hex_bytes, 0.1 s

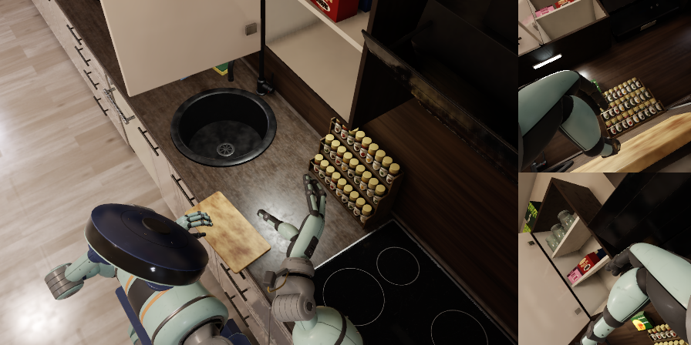R 48 846 575, -45 6 89, 80 -41 44, 96, tips 15 -12 123, 21 106 124, 4 106 125, -13 107 122. L -205 1567 928, 85 47 25, -43 88 -19, 49, tips 15 -15 124, 21 -79 125, 4 -78 125, -12 -79 122. Camera 1639, -1 80 60, 100 1 0

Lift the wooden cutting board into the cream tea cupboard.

8008008008008008000008008008008008008008008008008008008007FD88C7B28D37BD817800800800800800800800800800800800800800
